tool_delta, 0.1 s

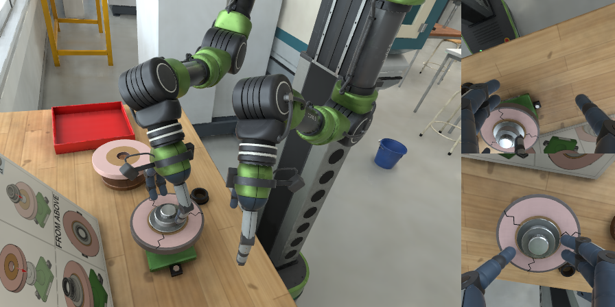R -57 446 406, 0 100 0, -64 0 77, 62, tips 0 -40 145, 12 39 146, -12 39 147. L 83 424 348, 0 100 0, 1 0 -100, 104, tips 0 61 146, 12 -60 147, -12 -60 147. Base. Camera 577, 9 60 80, 99 -15 0

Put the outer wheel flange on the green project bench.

R499500520500500500494t500503500i500497500m500497500 L500500500500500500501t500500500i500500500m500500500 B500500500
